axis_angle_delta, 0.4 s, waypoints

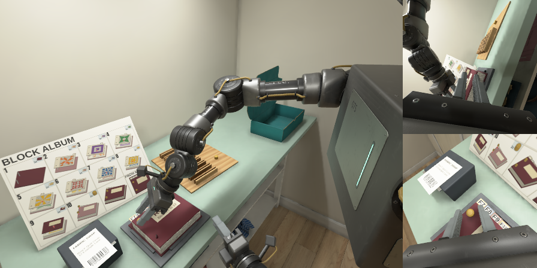R 647 86 76, 55 41 -73, 59 -81 0, 36. L 416 43 72, 73 -68 5, -7 -14 -99, 14. Base. Camera 299 459 620, 30 -82 -50, -95 -32 -5

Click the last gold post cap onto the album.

right position: -1.8 -2.6 3.2; rotation: 0.02 -0.04 -1.00 1.2
left position: 0.0 0.0 0.0
base: 0.0 0.0 0.0
